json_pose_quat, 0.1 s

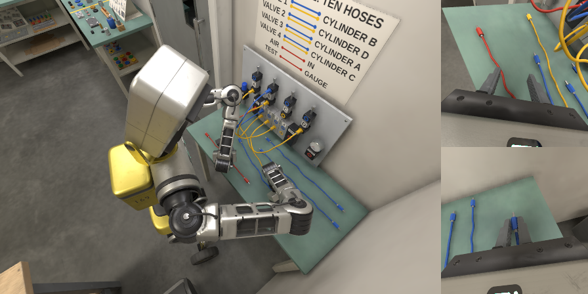R 435 -253 71, 15 -77 -62, -98 -18 -1, 15. L 303 151 61, 34 68 -65, 91 -40 7, 57. Base. Camera 110 -379 986, 16 51 -84, 93 -37 -5
{"right": {"position": [0.435, -0.253, 0.071], "rotation": [0.278, 0.690, -0.576, 0.337], "gripper": 0.015}, "left": {"position": [0.303, 0.151, 0.061], "rotation": [0.203, -0.752, -0.509, -0.366], "gripper": 0.057}, "base": [0.000, 0.000, 0.000]}

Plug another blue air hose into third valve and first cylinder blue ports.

{"right": {"position": [0.403, -0.267, 0.074], "rotation": [0.276, 0.701, -0.562, 0.341], "gripper": 0.000}, "left": {"position": [0.328, 0.141, 0.059], "rotation": [0.214, -0.748, -0.512, -0.364]}}
